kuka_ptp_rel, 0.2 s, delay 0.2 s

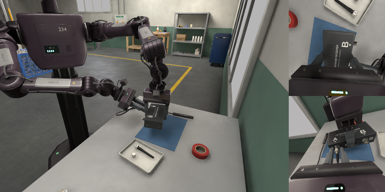R joints 54 -3 -84 73 -9 -30 -105, 525 305 85, 52 72 -46, 73 -65 -21, 21. L joints 100 36 -117 62 -75 17 75, 601 318 83, 0 0 -100, -67 -74 0, 75. Torso joints 699. Camera 1069 -7 457, -78 44 -44, 49 87 1

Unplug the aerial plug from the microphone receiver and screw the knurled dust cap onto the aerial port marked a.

R: PTP_REL {A1 -5.57, A2 -1.61, A3 8.39, A4 -6.67, A5 -4.01, A6 15.92, A7 11.24}
L: GRIP(64.8)
